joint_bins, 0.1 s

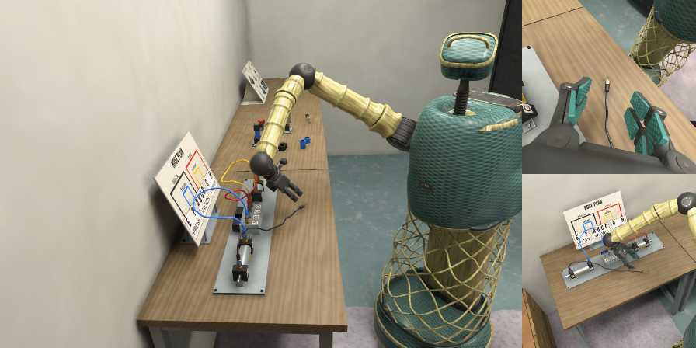R joints 134 36 31 98 -40 -97 31, 634 -315 994, -62 -10 -78, -4 99 -10, 67. Torso joints 565. Base. Camera 1415 792 1793, -45 -76 -46, -84 54 -8

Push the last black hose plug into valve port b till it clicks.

126 131 127 132 127 127 122 152 128 128 128 128
